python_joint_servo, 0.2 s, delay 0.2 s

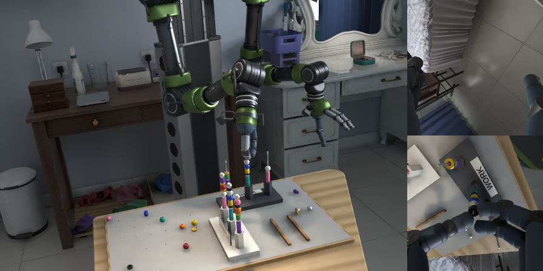R joints -5 3 115 -31 -91 -135, 503 -242 155, 0 0 -100, -66 75 0, 1, tips 0 -10 129, 12 11 131, -12 6 129. L joints 0 -18 119 -2 -100 -3, 438 224 68, 66 0 -76, -75 6 -65, 126, tips 0 75 145, 12 -74 147, -12 -74 147. Torso joints 641. Base. Camera 1346 -957 670, -77 52 -37, 59 81 -9
right.servo_j([-0.086, 0.052, 2.011, -0.544, -1.597, -2.355])
right.gripper.move(0.001)
right.move_thumb(0.000, -0.010, 0.129)
right.move_index(0.012, 0.011, 0.131)
right.move_middle(-0.012, 0.006, 0.129)
left.servo_j([0.001, -0.314, 2.076, -0.033, -1.744, -0.052])
left.gripper.move(0.126)
left.move_thumb(0.000, 0.075, 0.145)
left.move_index(0.012, -0.074, 0.147)
left.move_middle(-0.012, -0.074, 0.147)
torso.move(0.641)
base.move(0.000, 0.000, 0.000)

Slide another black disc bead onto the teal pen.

right.gripper.move(0.007)
right.move_thumb(0.000, -0.013, 0.129)
right.move_index(0.012, 0.014, 0.131)
right.move_middle(-0.012, 0.009, 0.129)
